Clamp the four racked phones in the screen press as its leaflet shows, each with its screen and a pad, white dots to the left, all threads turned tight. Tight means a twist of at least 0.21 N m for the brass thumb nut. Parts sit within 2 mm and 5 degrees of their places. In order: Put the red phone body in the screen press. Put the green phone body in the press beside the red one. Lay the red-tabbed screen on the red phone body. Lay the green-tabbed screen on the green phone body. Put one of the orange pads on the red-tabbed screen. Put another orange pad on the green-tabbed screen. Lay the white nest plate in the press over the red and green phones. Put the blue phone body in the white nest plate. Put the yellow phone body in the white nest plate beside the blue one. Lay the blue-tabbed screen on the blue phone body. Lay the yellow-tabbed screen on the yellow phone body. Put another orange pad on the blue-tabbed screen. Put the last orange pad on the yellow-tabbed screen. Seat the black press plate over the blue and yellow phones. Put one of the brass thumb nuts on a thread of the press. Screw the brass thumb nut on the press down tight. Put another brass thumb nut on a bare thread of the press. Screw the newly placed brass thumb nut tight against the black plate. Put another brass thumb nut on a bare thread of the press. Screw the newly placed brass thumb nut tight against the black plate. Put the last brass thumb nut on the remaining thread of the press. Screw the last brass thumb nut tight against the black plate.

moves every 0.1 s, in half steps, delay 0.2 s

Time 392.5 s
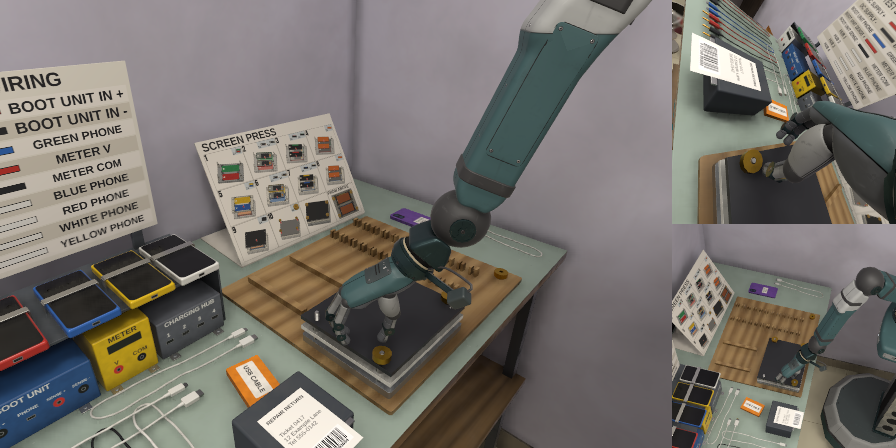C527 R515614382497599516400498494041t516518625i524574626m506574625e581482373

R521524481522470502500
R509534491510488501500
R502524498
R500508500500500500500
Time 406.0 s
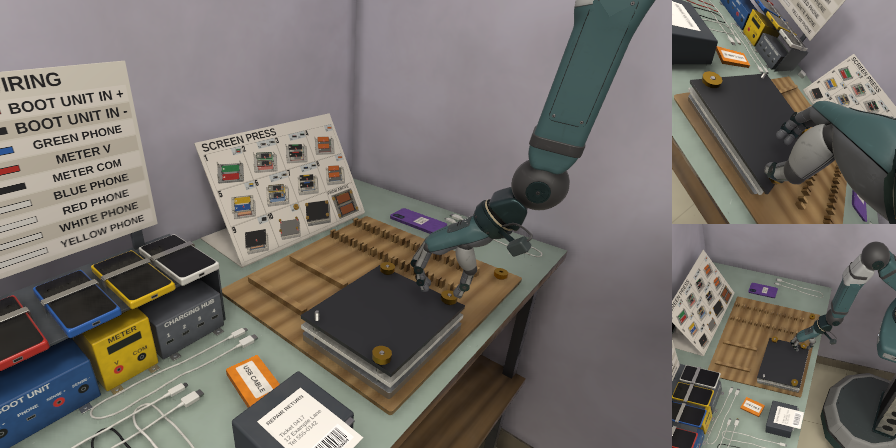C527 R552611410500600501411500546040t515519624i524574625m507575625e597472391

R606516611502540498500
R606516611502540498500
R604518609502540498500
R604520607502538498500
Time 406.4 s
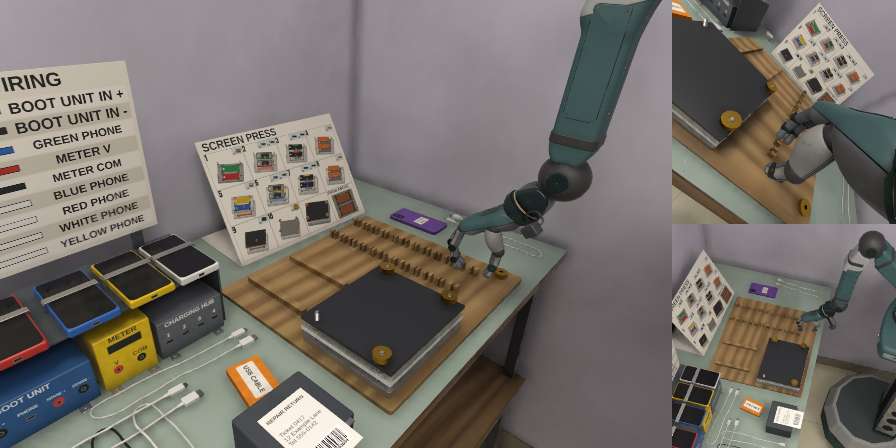C527 R572614432501600501427500568040t515519624i524574625m507575625e605474405

R588532590502530498500
R560550560502520498500
R532550532
R515528513502504500500
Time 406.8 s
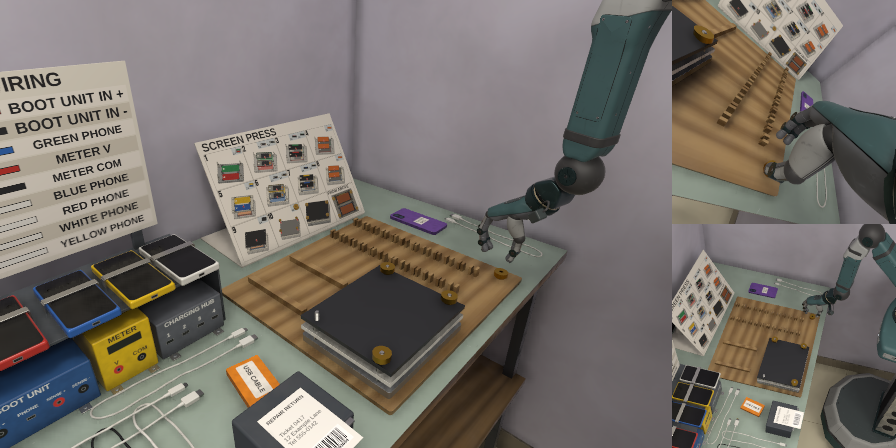C527 R591618452501600501446500584040t515519624i524574625m507575625e615478419

hold
hold
hold
R504522502500500498500
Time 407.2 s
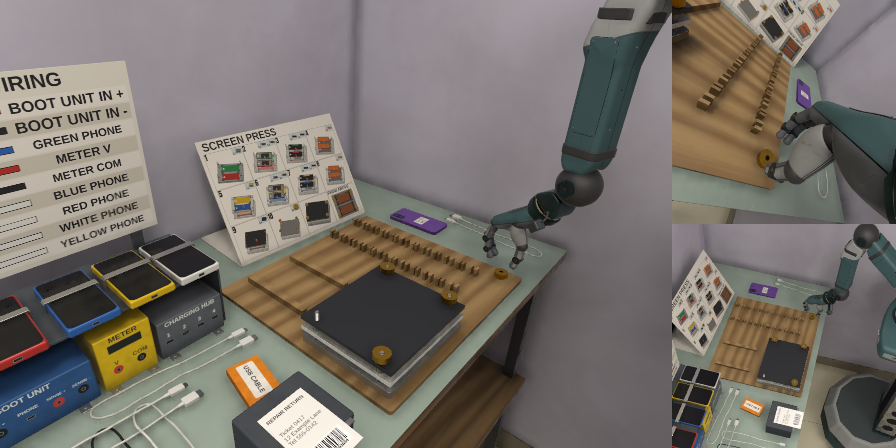C527 R595625456502600501450500587040t515519624i524574625m507575625e616484424

R506542500
R504546500
R502534500
R502518500
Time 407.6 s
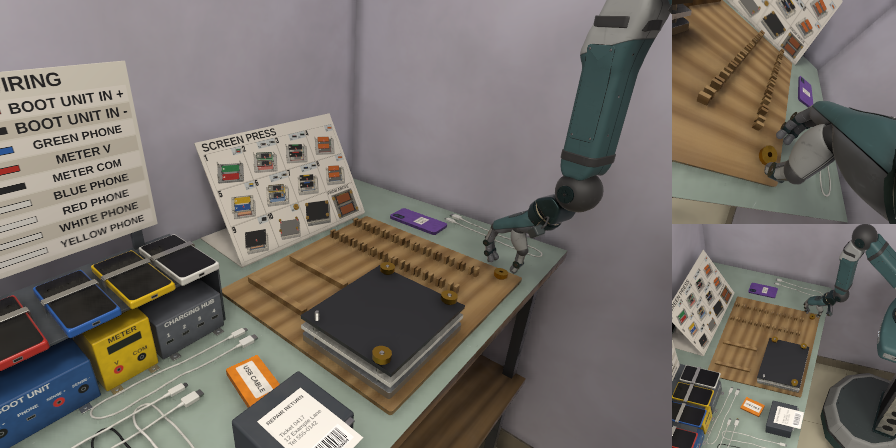C527 R596629456502600501450500587040t515519624i524574625m507575625e615488427

R500506500
hold
hold
Rt500505500i500495500m499496500
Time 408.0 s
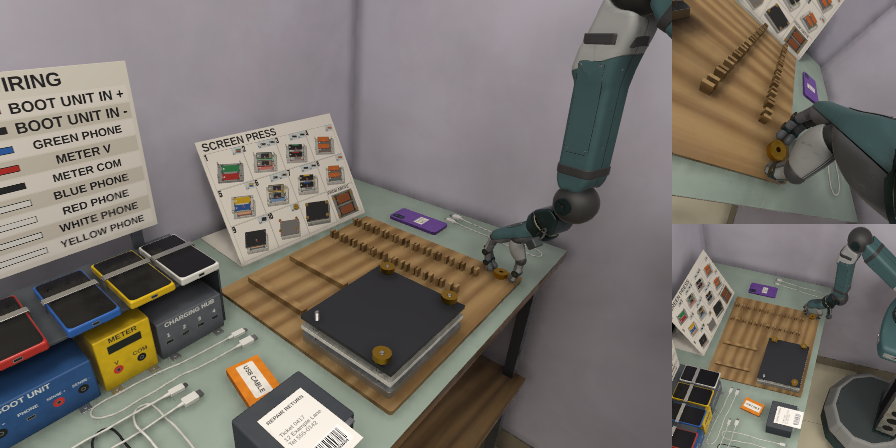C527 R596633456502600501450500587040t515519624i524574625m507575625e614493429

hold
Ri500495500m500496500
Rt500504500i500495500m500496500
Ri500495500m500496500
Rt500503500i500495500m500496500
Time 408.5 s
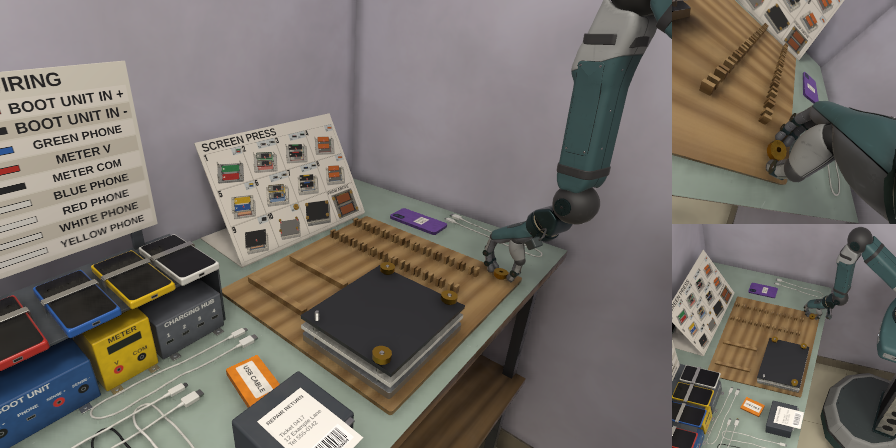C527 R596633456502600501450500587032t515523624i524569625m506571625e614493429

Rt500499500i500495500m500496500
Ri500501500m500496500
Ri500501499m500496500
Rm500496500
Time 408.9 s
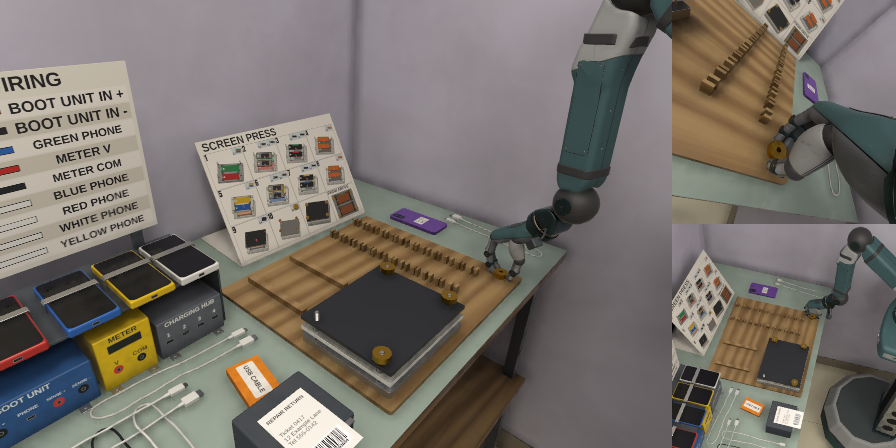C527 R596633456502600501450500587025t515525624i524565626m506566625e614493429

Rm500496500
Rt501503500i500499500m500500499
Rt501508499i499497500m500499499
Rt501506499
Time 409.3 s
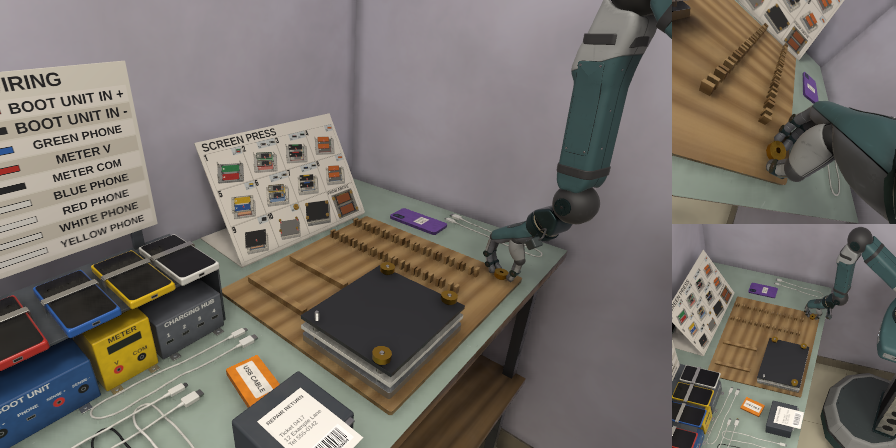C527 R596633456502600501450500587025t515524624i524566625m506562625e614493429

R500496500t500506499i500497499m500497499
R498472500t500506499i500496499m500496499
R490448495500496500500t500507499i500495499
R456442477500486500500t500508498i499496499
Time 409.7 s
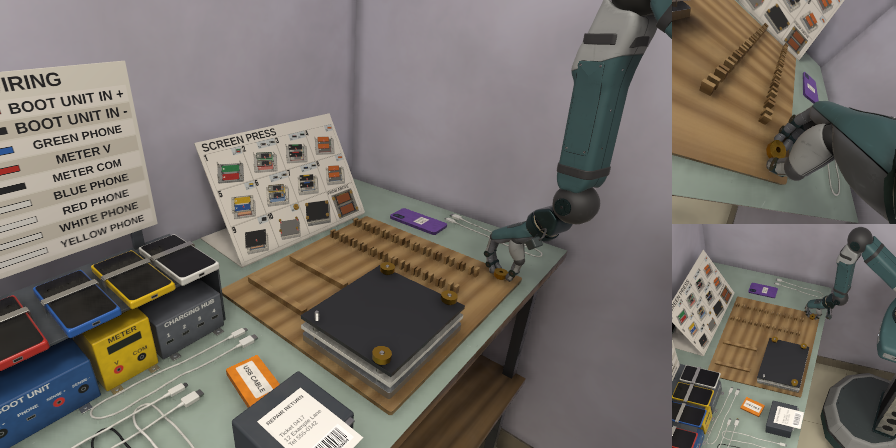C527 R596633456502600501450500587022t515526624i524565625m506562625e614492429

R421450455500476500500t500510498i499495499m500495499
R394466443500470500500t501511497m500495498
R383476438498466500500t501512497i499494498m500494497
R379480434498466500500i499493498
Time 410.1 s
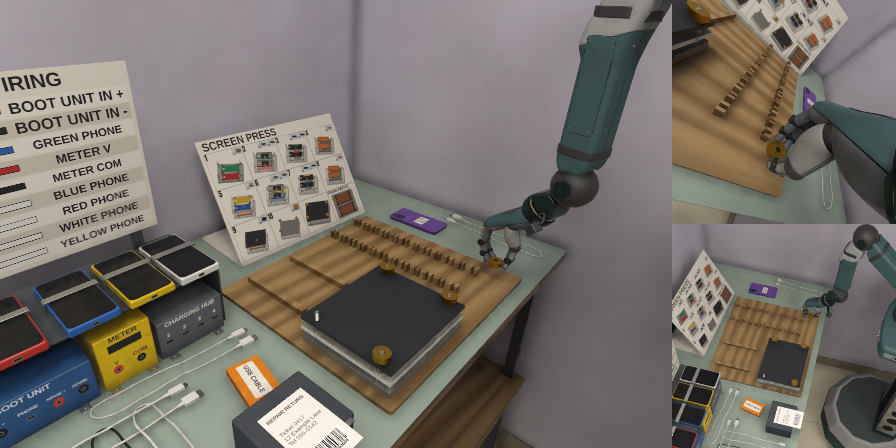C527 R588623451502600502443500582021t515526624i524564625m506562625e612483421

R377480432500466500500m499494498
R377480432500468502500
R377482430498470502500
R377482430498472502500
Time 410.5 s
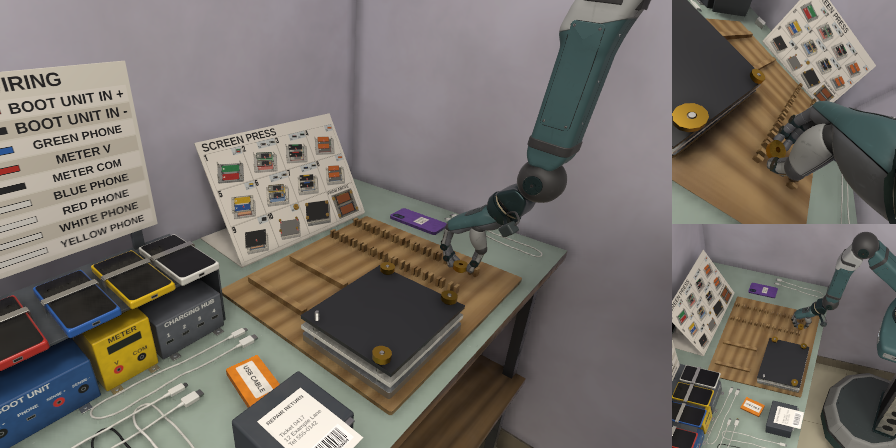C527 R564618439502600502425501566021t515527624i524564625m507561625e601479409

R377482430498472500500
R377482430500474500500
R377482430500476502500
R379480430500478502500
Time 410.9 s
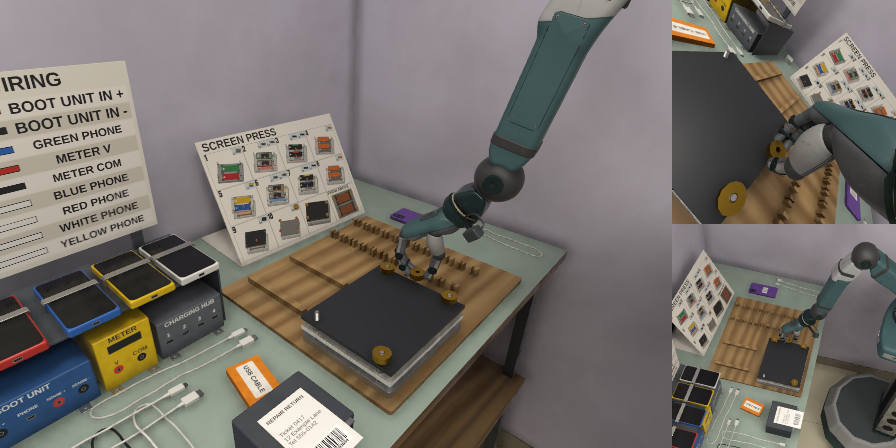C527 R540614426502600502413501549021t515527624i524564625m506561625e593479397

R379480432500478502500
R379480432500480500500
R385486434498482500500
R414508448498488502500
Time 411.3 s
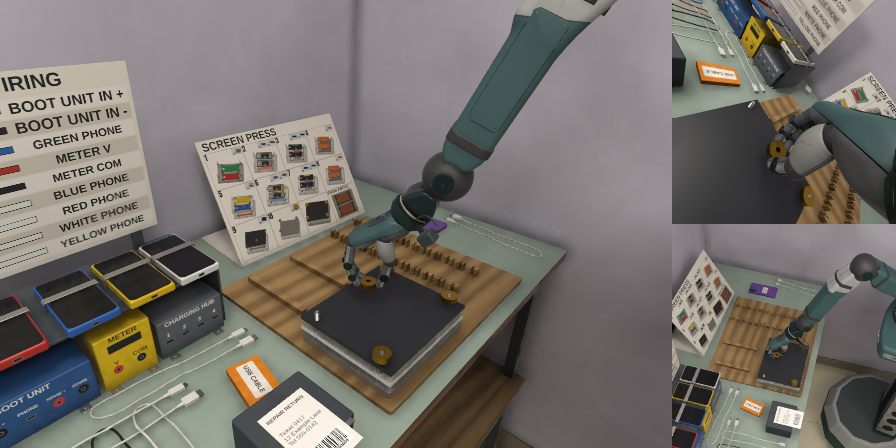C527 R515611412501600502406501534021t515527624i524564625m506561625e585482388

R446530468500492502500
R475528484
hold
hold
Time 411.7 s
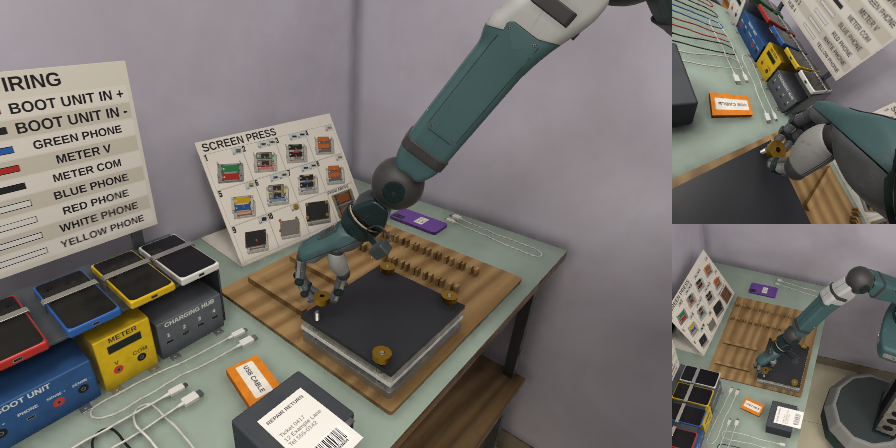C527 R497612402502600502403501524021t515527624i524564625m506561625e578490383

hold
R498502502t500512497m500495498
R496504504
R498508504
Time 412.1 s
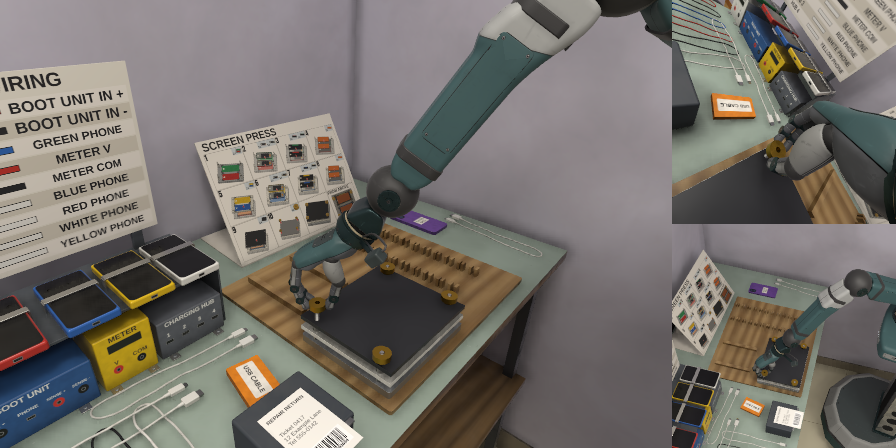C527 R496613401501600502403501524021t515527624i524564625m506561625e577491383

R500510502
R500514502
R500514500498502502500
R500512502494508504500
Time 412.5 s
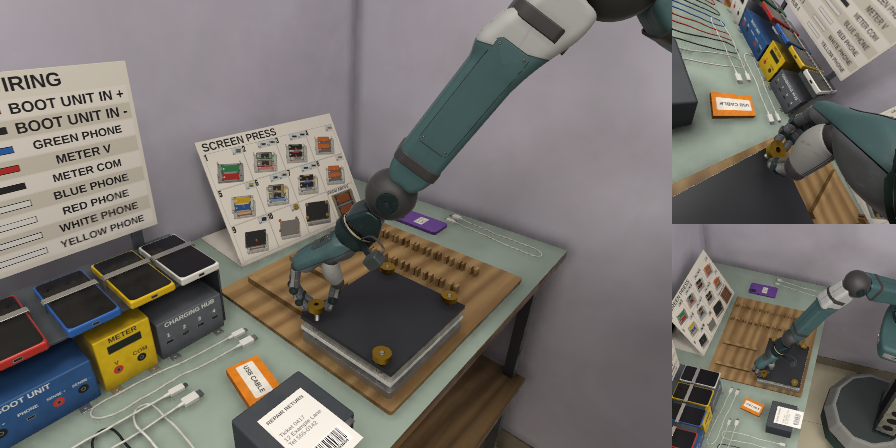C527 R496615402501600502403501524021t515527624i524564625m506561625e576493383

R502510502488518505500
R504506504481530509500
R504504506473540512500
R504502506471544516500
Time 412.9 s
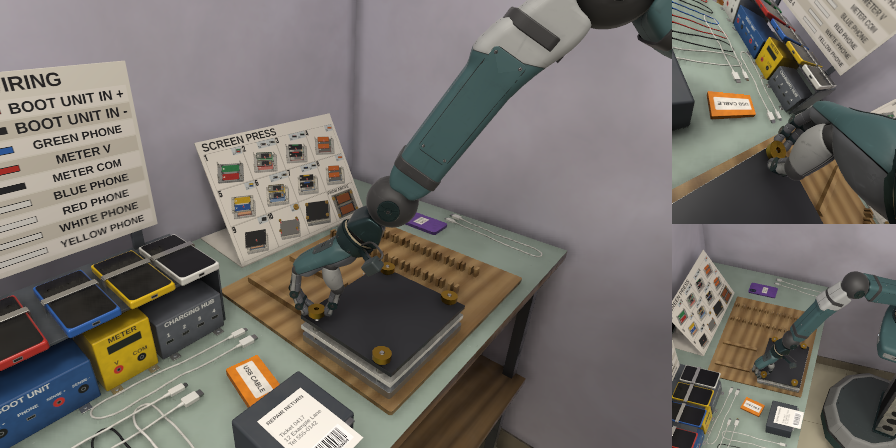C527 R496617402499600498405500530021t514527624i524563625m506561625e576495384

R506502506469544518500
R506502504471540520500
R506504504477534518500
R504504502485520511500
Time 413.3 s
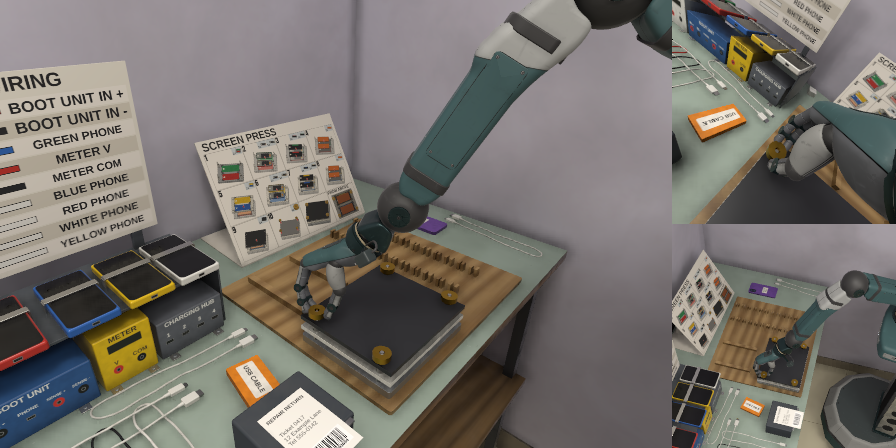C527 R496618402485597480418499557021t513526624i524563625m506561625e576494385

hold
hold
hold
Rt501507499i500497500m500498500
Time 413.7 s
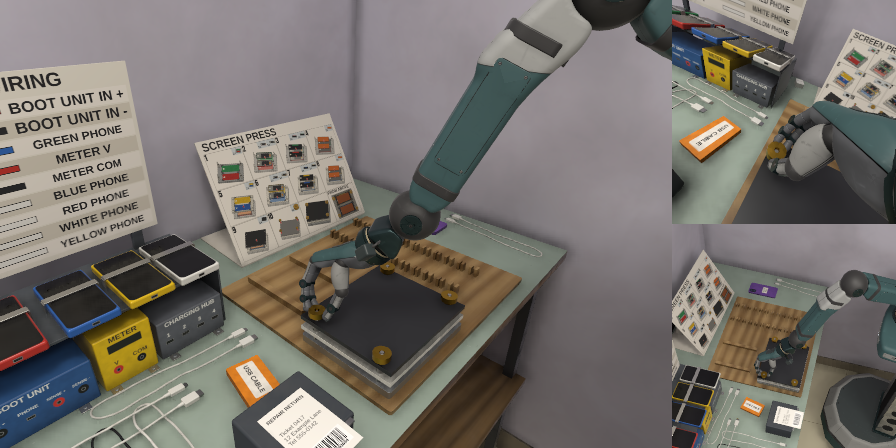C527 R496618402473592473428500570021t513526624i524563625m506561624e576495386

Rt499500500i500499500m500499500
Rt500498500i500502500m500502500
Rt500496500i500504500m500504500
Rt501492500i500510500m500512500
Ri500509500m500513500
R500498500t502497500m500508500
hold
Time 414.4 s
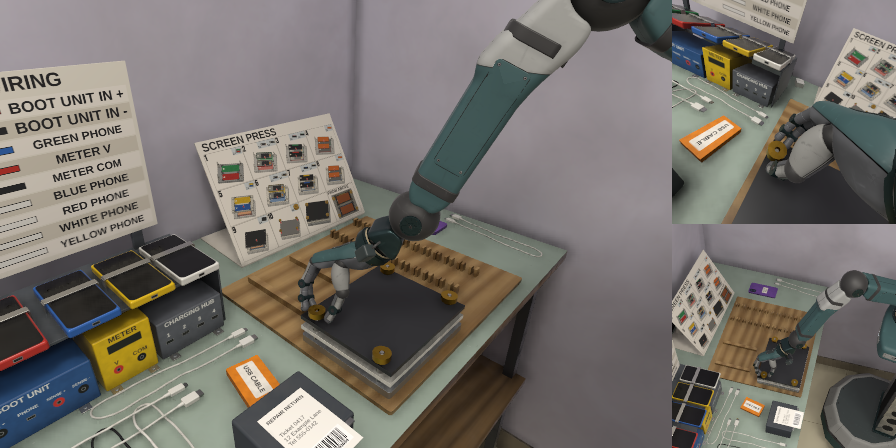C527 R496618402473592473428500570035t513520624i524571626m506569625e576495386

Rt501501500
hold
Rt500501500
R500500500502498500500
R498500500508488495500
R496500496519474489500
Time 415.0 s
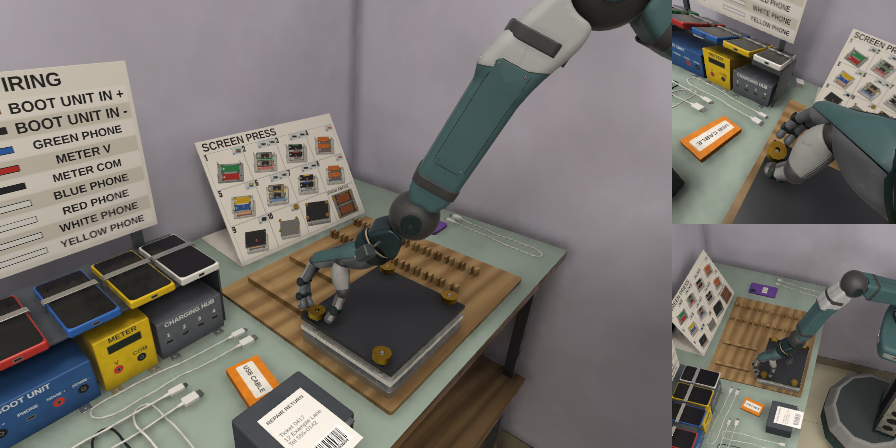C527 R496618402473592473428500570040t515519624i524574625m506574625e576495386

R492498495529460484500
R491496493537450479500
R491496493537448479500
R493498492531452482500
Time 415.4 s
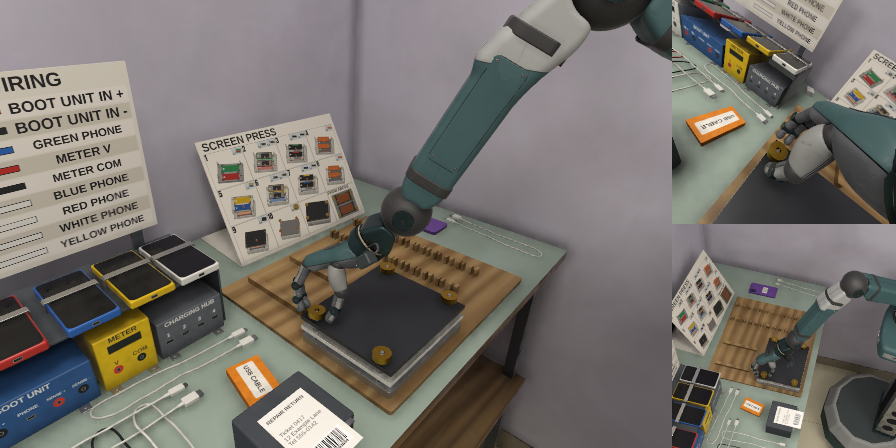C527 R496618402486598484415497553040t515519624i524574625m506574625e576495385

R496500494521466487500
R498500496510484493500
hold
hold
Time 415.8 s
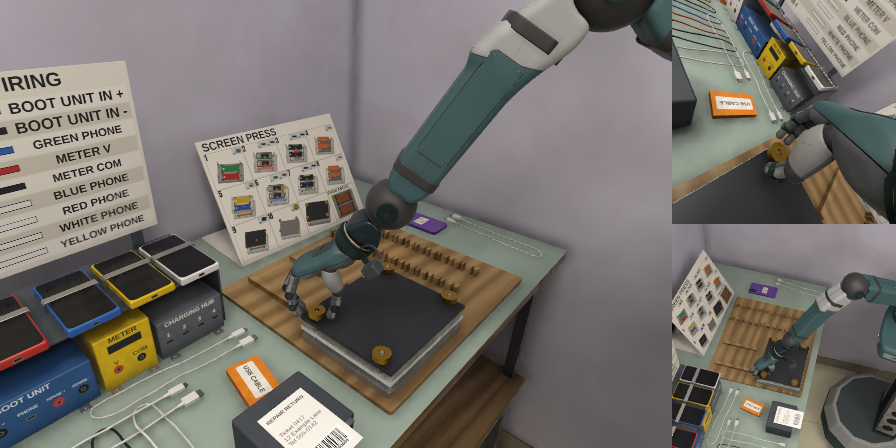C527 R495618401500600501403500525040t515519624i524574625m506574625e575495383

hold
R483500493500498500500
R469500486500494500500
R463500487
R463498492t501504500
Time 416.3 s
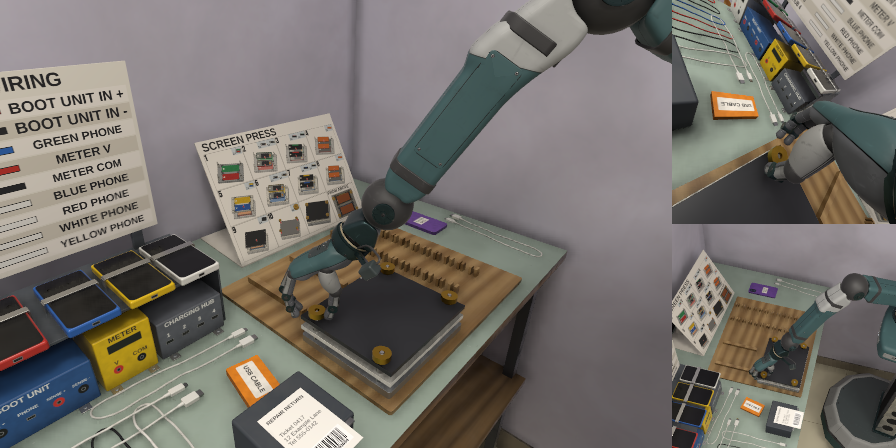C527 R493618400500600501403500524042t515518624i524574625m506574625e575496383

R466500504t501508500
R471500516t499510499
R480500527500502502500t497509499
R492500533500504502500t494507499
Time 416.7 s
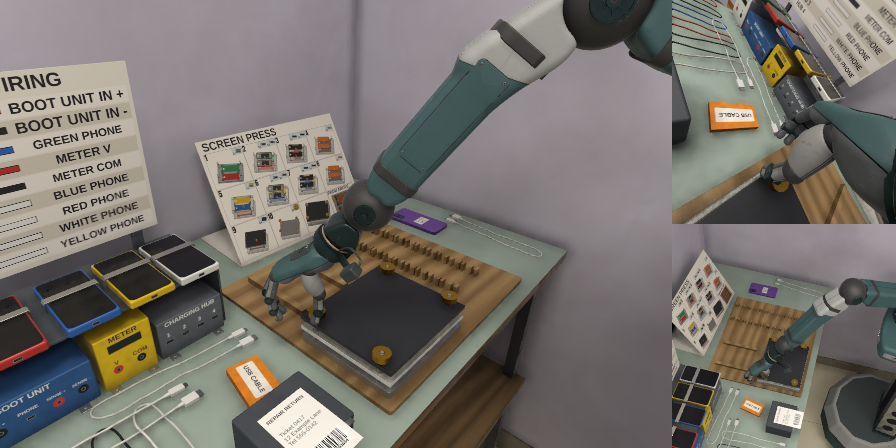C527 R486618399501600501402500522044t519515625i524574625m506574625e573500382

R506500534500506500500t493503500
R516502529500504500500t493499500
R525502518500504500500t494496500
R531500508t497495500
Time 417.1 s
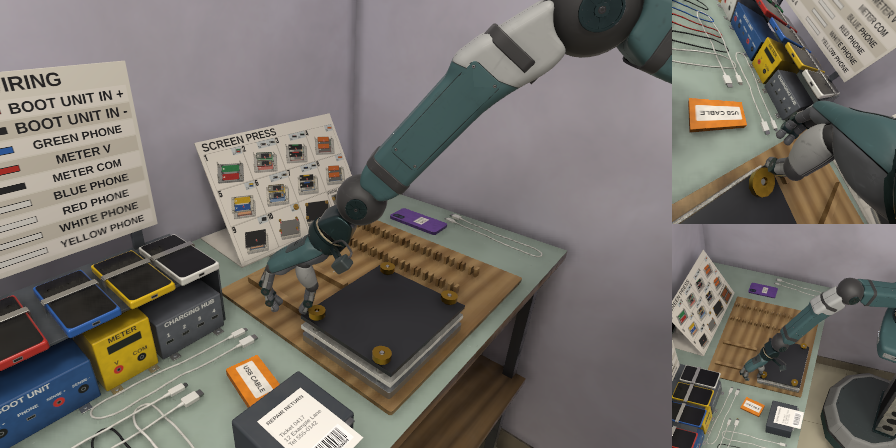C527 R485618405500600501403500525033t516526624i524574625m506574625e572502384

R530500496t499494501
R529502486500498500500t501492501
R520502475500496500500t502492501
R510500469500494500500t504492501
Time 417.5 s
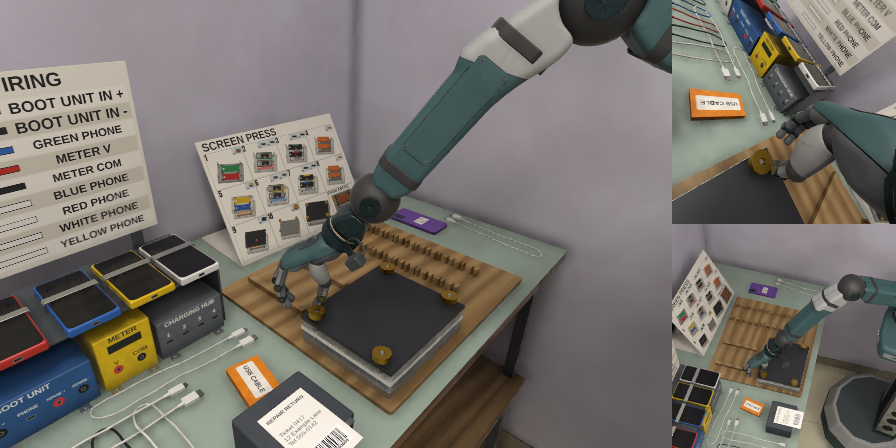C527 R491618407500600502404500527035t510524624i524574625m506574625e574499386

R496500468500494500500t507495501
R484500471t508499501
R475500480500496500500t508502500
R467500490t506506500
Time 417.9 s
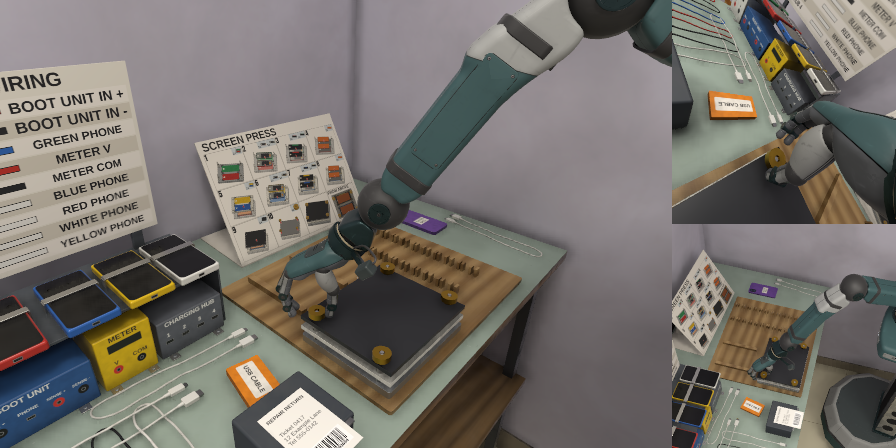C527 R492618401500600502403500523047t511513625i524574625m506574625e574497383

R468500504t504508499
R471498516500502502500t501509499
R482498527500504502500t498510499
R490498533500506500500t496508499
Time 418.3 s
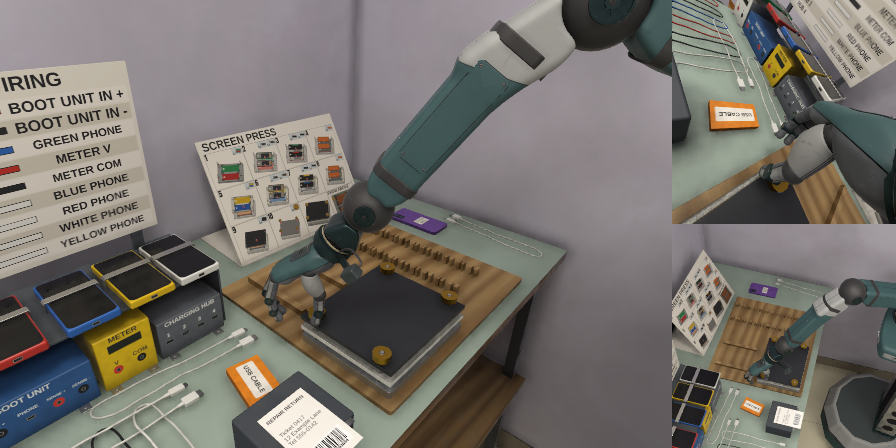C527 R487619399501600502402500521045t520514625i524574625m506574625e573500382

R504500534500506500500t494505500
R516502527500504500500t492500500
R525502518500504500500t492497501
R531502508t493494501
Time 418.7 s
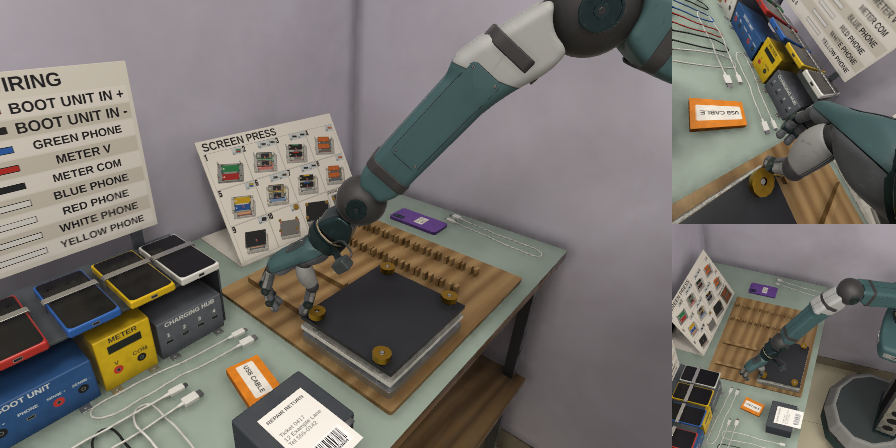C527 R485618405500600502403500525033t520526623i524574625m506574625e572502384

R532502496t495492501
R529502484500498500500t498491501
R520502475500496500500t501491501
R510502469500496500500t504492501
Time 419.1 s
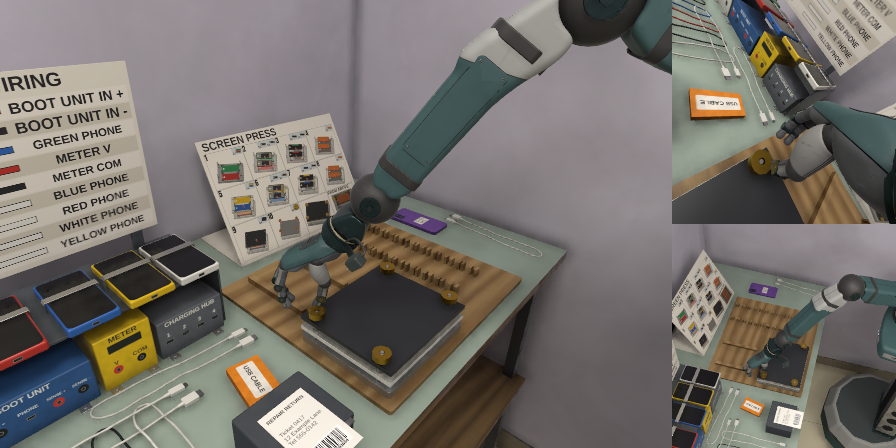C527 R491618407500600502404500527035t510525624i524574625m506574625e574499386

R498502468500494500500t506495501
R484500471t508498501
R475500480500496500500t508502500
R467500490t507506500
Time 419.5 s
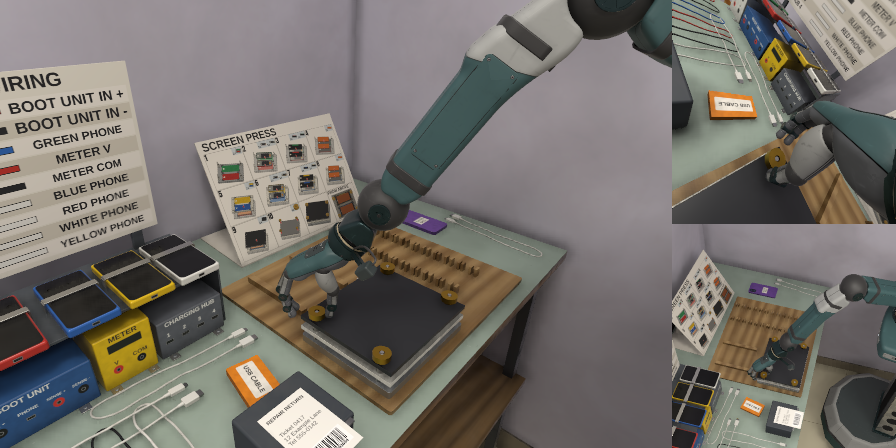C527 R492619401500600502403500523046t510513625i524574625m506574625e574497383

R468500504t505508499
R471498516500502502500t502510499
R482500525500504500500t499510499
R490500533500504500500t496509499
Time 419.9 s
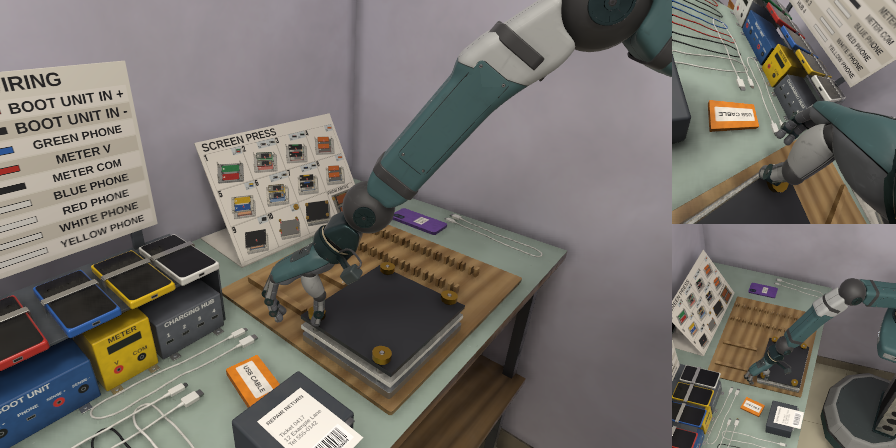C527 R487619399500600502402500522046t520513625i524574625m506574625e573500382

R504500534500506500500t494505500
R516500529t492501500
R525500518500504502500t492497501
R531502508t493495501
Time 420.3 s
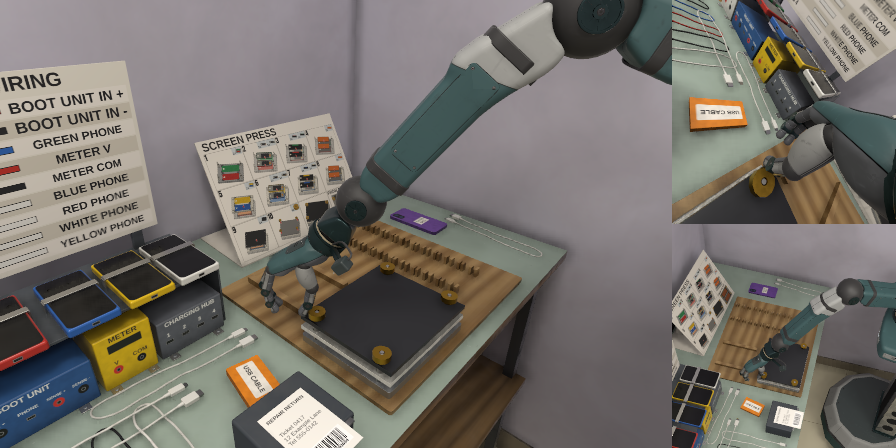C527 R485618405500600501403500525033t520526623i524574625m506574625e572502384

R532502496500500500500t496492501
R529504486t498491501
R520502475500496500500t501490501
R510502467500494500500t503491501
